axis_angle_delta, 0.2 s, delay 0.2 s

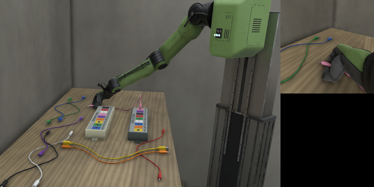R 346 -705 -3, 48 -16 -87, -32 -95 0, 14, tips 17 27 106, 17 68 107, 7 43 74, -10 40 66. Base. Camera 1076 736 543, -58 -77 -27, -81 59 4

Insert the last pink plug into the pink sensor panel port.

position: -0.1 0.0 -0.3; rotation: 0.88 0.46 -0.08 0.2; gripper: 1.1; thumb: 0.0 0.3 0.1; index: 0.0 -0.4 0.1; middle: 0.0 0.0 -0.1; ring: 0.0 0.0 0.0
base: 0.0 0.0 0.0
